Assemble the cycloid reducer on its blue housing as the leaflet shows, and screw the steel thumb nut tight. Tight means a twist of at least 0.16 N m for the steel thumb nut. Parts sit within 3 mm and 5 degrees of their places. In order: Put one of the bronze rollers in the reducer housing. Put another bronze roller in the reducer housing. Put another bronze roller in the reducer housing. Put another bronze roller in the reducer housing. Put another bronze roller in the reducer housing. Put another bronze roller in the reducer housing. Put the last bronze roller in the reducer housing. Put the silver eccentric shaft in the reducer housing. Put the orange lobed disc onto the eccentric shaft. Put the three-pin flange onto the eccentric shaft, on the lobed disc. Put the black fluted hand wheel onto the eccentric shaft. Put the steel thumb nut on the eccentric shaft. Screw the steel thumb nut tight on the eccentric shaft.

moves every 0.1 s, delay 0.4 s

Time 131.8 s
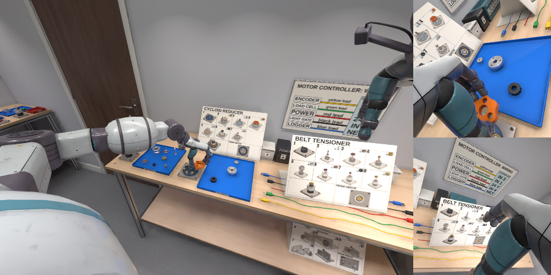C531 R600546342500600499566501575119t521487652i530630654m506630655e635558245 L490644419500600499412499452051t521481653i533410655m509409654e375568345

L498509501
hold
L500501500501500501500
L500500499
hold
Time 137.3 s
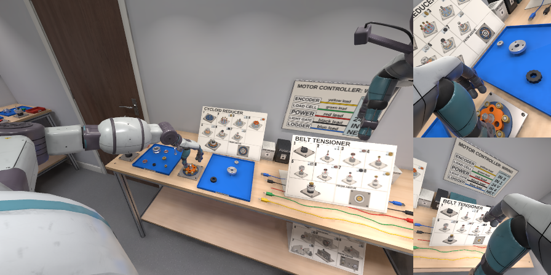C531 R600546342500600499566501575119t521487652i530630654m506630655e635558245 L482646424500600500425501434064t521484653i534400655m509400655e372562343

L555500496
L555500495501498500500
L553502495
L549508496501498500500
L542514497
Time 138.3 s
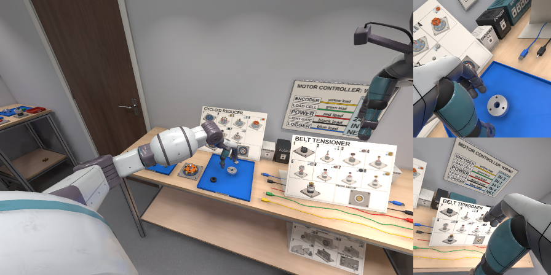C531 R600546342500600499566501575119t521487652i530630654m506630655e635557245 L532645420500600500429500430064t521484653i534400655m509400655e410601353

L500503500500499500500
hold
L501500500500500500500
hold
hold
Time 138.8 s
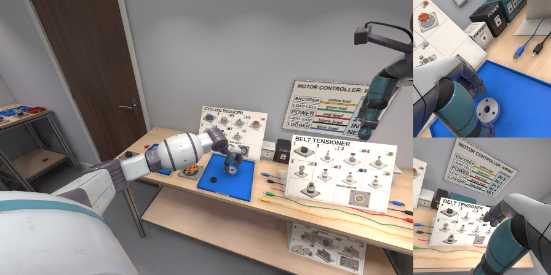C531 R600546342500600499566501575119t521487652i530630654m506630655e635557245 L536653419500600500429500430064t521484653i534400655m509400655e413604353

L500501501
L501502502
L502504503
L502504502
L501505501
L500505501
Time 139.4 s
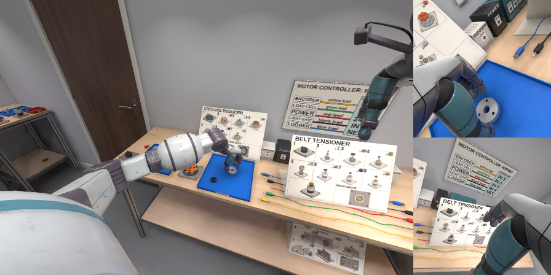C531 R600546342500600499566501575119t521487652i530630654m506630655e635558245 L536653420500600500429500429064t521484653i534400655m509400655e413605353

L499505500
L499505500
L500505500
L500505500
L500504500
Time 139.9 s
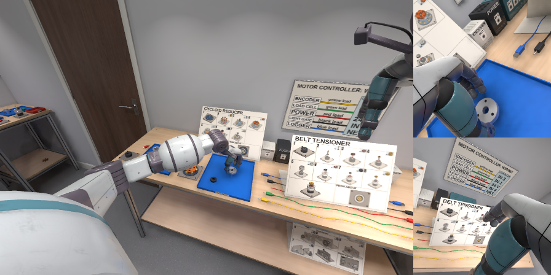C531 R600546342500600499566501575119t521487652i530630654m506630655e635558245 L537655420500600500429500429064t521484653i534400655m509400655e414606353

L500503500
hold
hold
hold
Lt500496500i500504500m500504500
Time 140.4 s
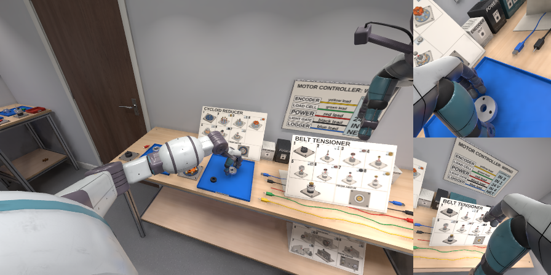C531 R600546342500600499566501575119t521487652i530630654m506630655e635558245 L537658421500600500429500429064t521484653i534400655m509400655e414606352

Lt500494500i500505500m500505500
Li500505500m500505500
Lt500496500i500505500m500505500
Lt500496500i500505500m500505500
Li500505500m500505500
Lt500502500i500505500m500505500
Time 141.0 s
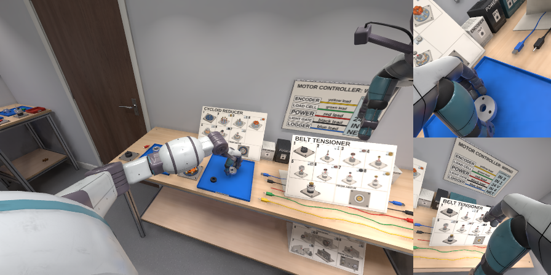C531 R600546342500600499566501575119t521487652i530630654m506630655e635558245 L537658420500600500429500429056t521480653i534404655m509403655e415607352

Lt500498500i500502500m500501500
Lt501491499i500503499m500503499
Lt501484498i499504499m500504498
L500497500t501484497i499505499m500505498
L500493500t501485497i499508499m500507498
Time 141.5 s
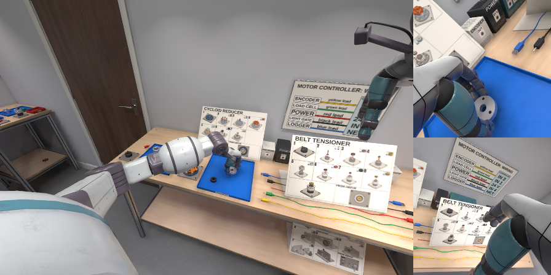C531 R600546342500600499566501575119t521487652i530630654m506630655e635558245 L537658421500600500429500429050t521479653i534410655m509410655e415607352

L500484501m500508498
L499475500500501500500t501486498
L490467501500502500500
L475466501500504500500
L460472502500505500500
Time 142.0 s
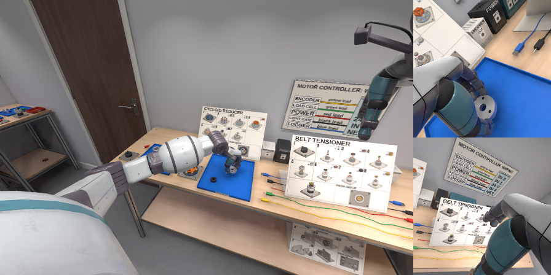C531 R600546342500600499566501575119t521487652i530630654m506630655e635557245 L537656420500600500429500429047t521476653i534409655m509409654e414606352

L449483503499505500500
L443493503499505500500
L441498503499505500500
L441500503499506500500
L441501503499506500500e455451486
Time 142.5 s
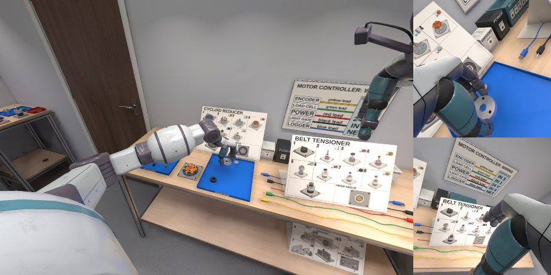C531 R600546342500600499566501575119t521487652i530630654m506630655e634558245 L526642421500600501425501433047t521476653i534409655m509410654e406598354

L443501503499505500500
L445501503500505500500
L453503502499504500500
L463505502499503500500
L476509502499502500500
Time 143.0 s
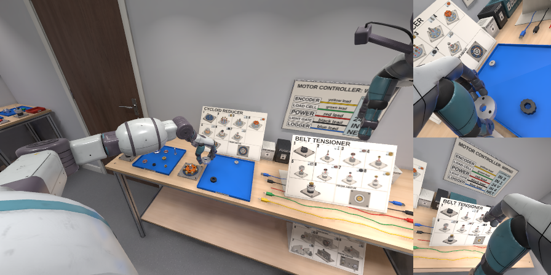C531 R600546342500600499566501575119t521487652i530630654m506630655e635558245 L497641423500600500419500441047t521476653i534409655m509410654e382579347

L489511501
L497510500
hold
L500500500
hold
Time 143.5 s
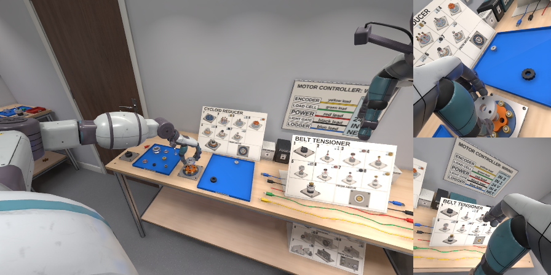C531 R600546342500600499566501575119t521487652i530630654m506630655e635558245 L478644424500600500416500446047t521476653i534410655m509410654e371558343

hold
hold
L500502500
L500504500
L500504500
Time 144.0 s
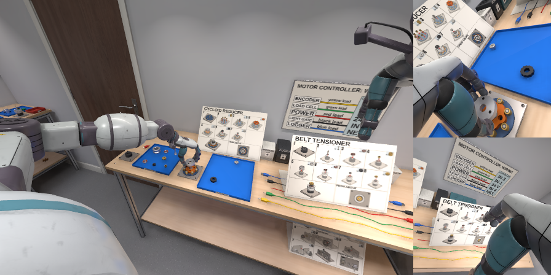C531 R600546342500600499566501575119t521487652i530630654m506630655e635558245 L478646424500600500416500446047t521476653i534410655m509410654e371559343

L500503500
L500502500
L500502500
L500503500
L500504500
L500505500
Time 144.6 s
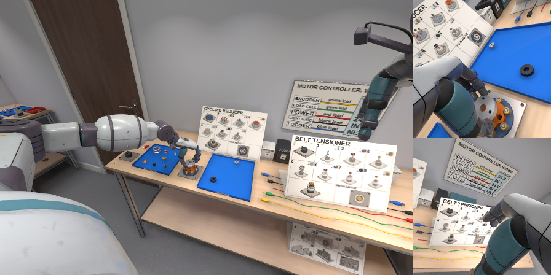C531 R600546342500600499566501575119t521487652i530630654m506630655e635558245 L478647424500600500416500446047t521476653i534410655m509410654e371560343

L500505500
L499505500
L500505500
L500505500
L500505499
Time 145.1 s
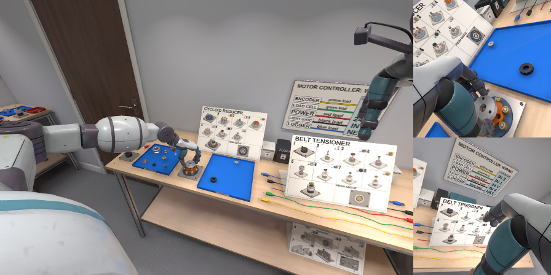C531 R600546342500600499566501575119t521487652i530630654m506630655e635558245 L478649424500600500416500446047t521476653i534410655m509410654e371561343

L500505500
L500505500
L500505500
L500505500
L500505500
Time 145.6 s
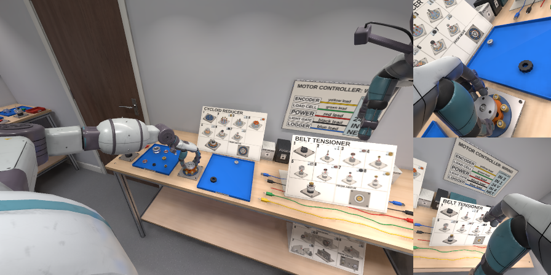C531 R600546342500600499566501575119t521487652i530630654m506630655e635558245 L478652424500600499416500446047t521476653i534410655m509410654e371563343

L500505500
hold
hold
hold
Lt501492499i500504499m500503499
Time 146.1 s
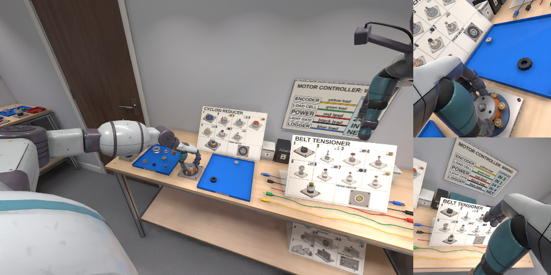C531 R600546342500600499566501575119t521487652i530630654m506630655e635558245 L478654424500600499416500446047t521476653i534410655m509410654e372565343

Lt500501500i500501500m500501500
Li500499500m500499500
hold
Lt500500499i500499500m500499500
Lt500501500i500498500m500498500
Lt500505500i500494500m500494500
Li499493500m500493500
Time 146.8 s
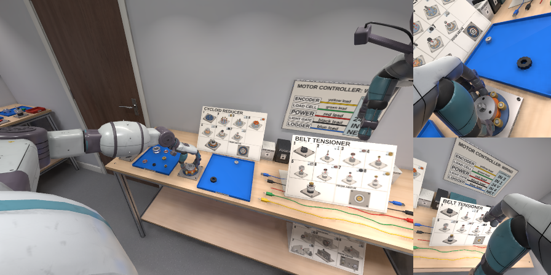C531 R600546342500600499566501575119t521487652i530630654m506630655e635558245 L478655424500600500416500446049t521478653i534409655m509409655e372565343

Lt500502500m500496500
Li500499500
L500497500t500499500i500501500m500501500
L500491500t500499500
L503481498
L508471495
